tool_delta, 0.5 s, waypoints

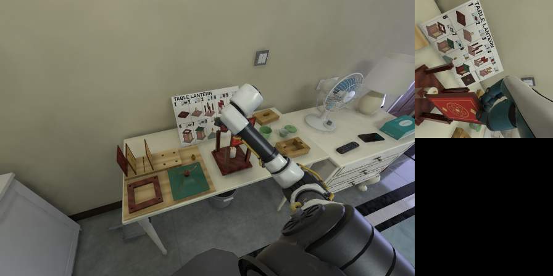R 151 427 555, 46 87 19, -36 -1 93, 0, tips 15 40 125, 24 54 125, 7 54 125, -10 40 63, -20 36 58. Base. Head -34 43. Camera 752, 0 69 73, 100 0 0

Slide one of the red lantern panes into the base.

R548499581500500500501t502516494i498494497m499493496r500500500l501500500 B500500500
